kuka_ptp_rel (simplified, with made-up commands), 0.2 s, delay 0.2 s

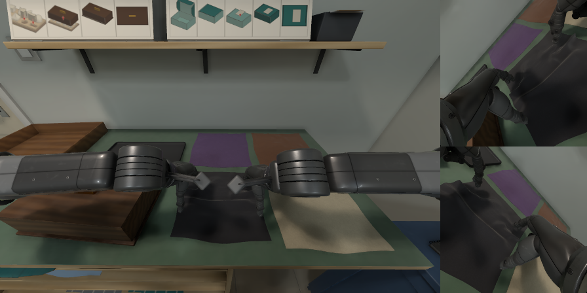R joints 115 43 -95 131 -115 79 -100, 442 -96 42, 0 0 -100, 98 19 0, 91, tips 15 -5 125, 23 101 126, 6 103 125, -10 40 66, -21 39 60. L joints 111 44 -91 129 64 -80 76, 455 97 42, 1 0 -100, -98 21 -1, 92, tips 16 7 124, 24 -99 126, 6 -102 125, -10 -40 66, -21 -39 59. Torso joints 176. Base. Head 0 26. Camera 175 0 412, 81 0 -58, 0 -100 0

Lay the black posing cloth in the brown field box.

R: PTP_REL {A1 -0.58, A2 -0.05, A3 -0.42, A4 -0.07, A5 -1.19, A6 -0.30, A7 0.22}
R: GRIP(65.1)
R: SET_thumb({thumb_x 0.1, thumb_y 2.7, thumb_z 0.4})
R: SET_index({index_x -0.2, index_y -5.6, index_z 0.2})
R: SET_middle({middle_x 0.0, middle_y -3.9, middle_z 0.0})
L: PTP_REL {A1 -0.52, A2 -0.11, A3 -0.35, A4 0.21, A5 -1.30, A6 0.13, A7 0.47}
L: GRIP(71.5)
L: SET_thumb({thumb_x -0.1, thumb_y -2.5, thumb_z 0.1})
L: SET_index({index_x 0.0, index_y -1.5, index_z 0.1})
